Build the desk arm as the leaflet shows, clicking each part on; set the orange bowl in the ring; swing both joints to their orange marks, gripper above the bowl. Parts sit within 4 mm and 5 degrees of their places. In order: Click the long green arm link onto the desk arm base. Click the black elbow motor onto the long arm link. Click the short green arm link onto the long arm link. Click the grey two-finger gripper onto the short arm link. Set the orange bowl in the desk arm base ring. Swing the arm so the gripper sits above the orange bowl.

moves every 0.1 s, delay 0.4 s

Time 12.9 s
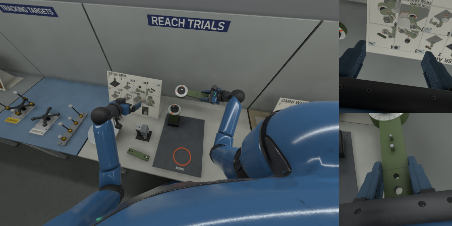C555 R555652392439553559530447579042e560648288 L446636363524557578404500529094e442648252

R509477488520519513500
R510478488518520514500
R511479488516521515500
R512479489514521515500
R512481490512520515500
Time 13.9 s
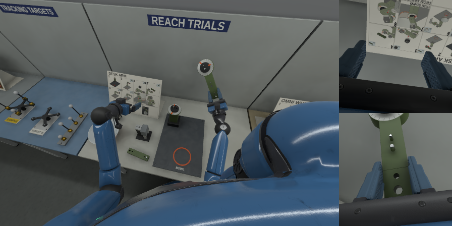C555 R566627379500478598583446488042e543652246 L446636363524557578404500529094e442648252

R518485493506520518500
R521488494503520520500
R523492496501521522500
R524496498499520522500
R523501500497519522500
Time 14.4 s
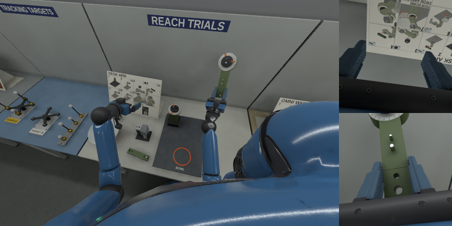C555 R574620374544473585584479450042e547652246 L446636363524557578404500529094e442648252

R522505501495519522500
R521507502493518522500
R520509504491516522500
R519512506490514521500
R516512506489512517500
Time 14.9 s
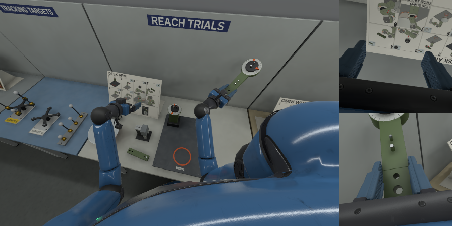C555 R586618372579502561560509421042e547653266 L446636363524557578404500529094e442648252

R513511506489510514500
R510508504491507509500
R507504502494504505500
R503501501
R500499500500500498500
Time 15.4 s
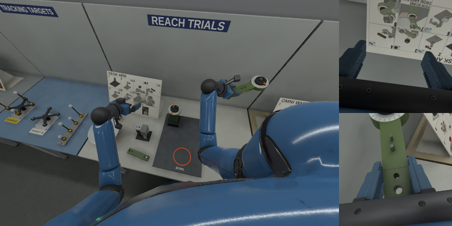C555 R597625375583546531529511405042e547647293 L446636363524557578404500529094e442648252

hold
hold
R500498500501500498500
hold
B500502500
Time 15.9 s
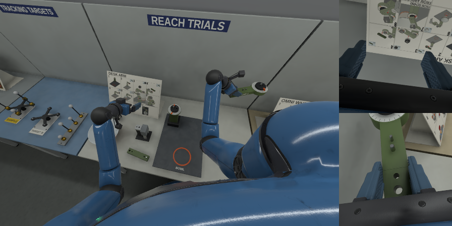C555 R600628377579558519521504402042e550643302 L446636363524557578404500529094e441648252

R500499499500500499500 B502507500
B505514500
R497497499 B507522500
B509530501
B511537501
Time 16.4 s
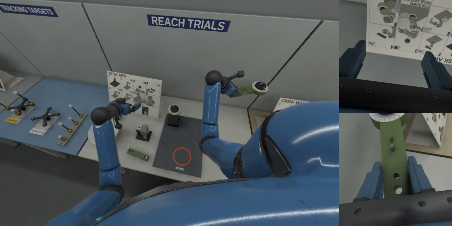C555 R600628377580557520521504402042e549643301 L446636363524557578404500529094e441648252

B513543501
R498497499500500498500 B515548500
R499498499 B516553500
B517557501
B519561501
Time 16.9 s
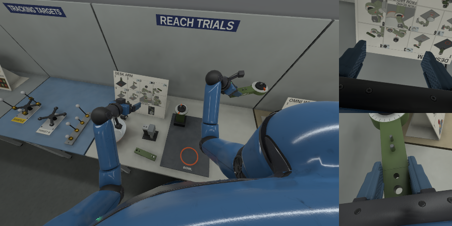C555 R599628377580557520521504402042e546643301 L446636363524557578404500529094e438648252

B520564501
B520566501
B520567501
B521567501
B521567501
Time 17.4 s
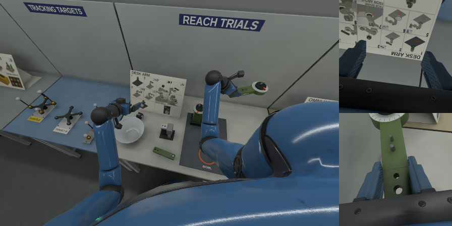C555 R600628377580557519521503402042e549643301 L446636363524557578404500529094e441648252

B520565501
B519563501
B518560501
B517556500
B516551500
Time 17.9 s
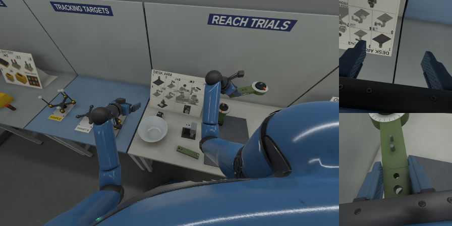C555 R600628377580556519521503402042e550643302 L446636363524557578404500529094e442648252

B514545501
L502499500 B512539501
B510533500
B509527500
B506519500
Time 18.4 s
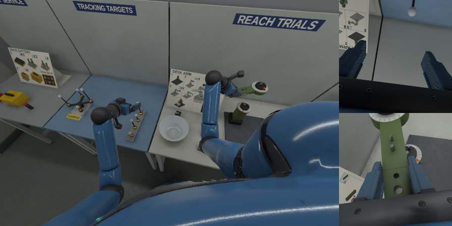C555 R600628377580556519521503402042e550643302 L447636363524557578404500529094e443648252

B503511500
hold
hold
hold
hold
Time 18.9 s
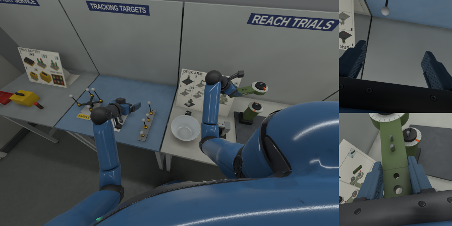C555 R600628377580556519521503402042e550643301 L447636363524557578404500529094e443648252

hold
hold
hold
hold
hold
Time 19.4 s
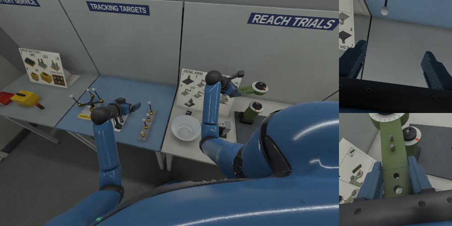C555 R600628377580557519521503402042e549643301 L446636363524557578404500529094e441648252

R511503504500502499500
R522506509500504499500
R533509514500508500500
R540512517499512501500
R544513518499515501500
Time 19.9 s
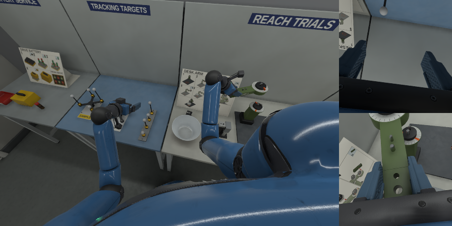C555 R600628377580556519521503402042e549643301 L446636363524557578404500529094e442648252

R544513518499515501500
R541512516500514501500
R537510515500513501500
R532508513500510501500
R527507512500507500500
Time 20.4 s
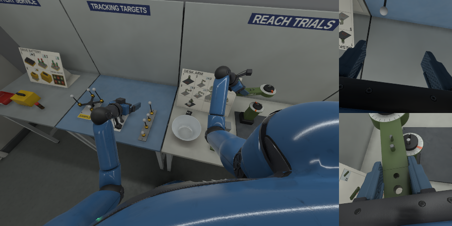C555 R618634384581559503503502400042e558635312 L446636363524557578404500529094e442648252

R520505509500504499500
R513502506500502499500
R506500503
hold
hold
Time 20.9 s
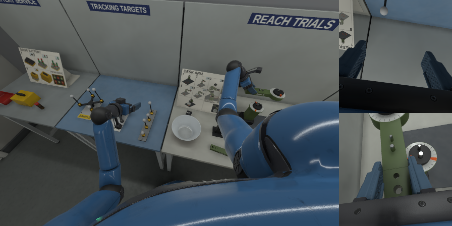C555 R638641392577562485480500402042e569619326 L446636363524557578404500529094e441648252

hold
hold
hold
R499498499
hold
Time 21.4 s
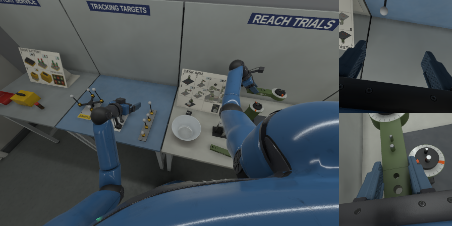C555 R642642394577562484479500402042e571616329 L446636363524557578404500529094e442648252

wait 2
R507500488
R514502477499500498500
R519504469499501497500
R521504466
R520504466500500497500
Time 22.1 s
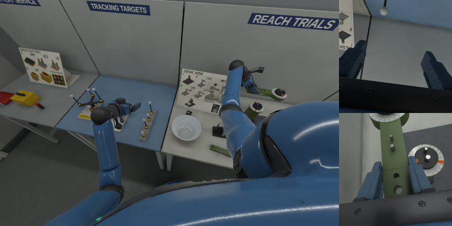C555 R642642394577562484479500402042e571616329 L446636363524557578404500529094e442648252

R517504472
R511507482499501498500
R505509491
R501510497
R500510499
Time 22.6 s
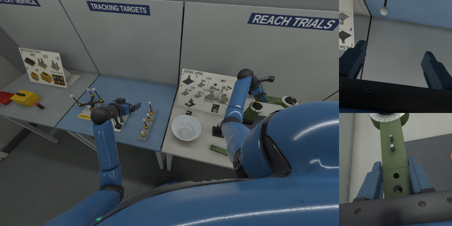C555 R652645377578560484479501402042e573627317 L446636363524557578404500529094e441648252

R500506499
hold
hold
hold
R499502500
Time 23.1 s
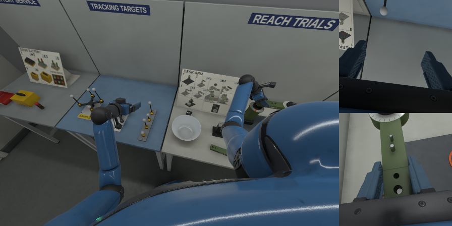C555 R654651373578560482478500402042e574630313 L446636363524557578404500529094e441648252

R499506500
R499508499
R500508499
R500508499
R500511499
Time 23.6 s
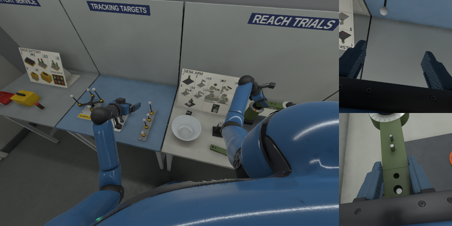C555 R654652374578560482478500402042e574630313 L446636363524557578404500529094e441648252

R500513500
R500514500
hold
R500512499
R500508499
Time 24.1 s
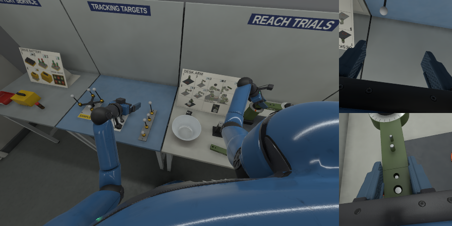C555 R655654375579559483478501402042e575631314 L447636363524557579404500529094e442649253

R500502499
R500498499
R500495499
R499494499
hold
hold
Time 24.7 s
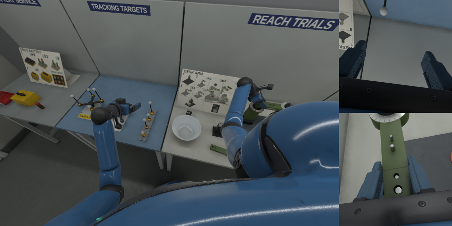C555 R655654374579559482478500402042e574631313 L446636363524557578404500529094e442648252

R500496499500500501528
hold
R500497499
hold
hold
R499502499500499500500
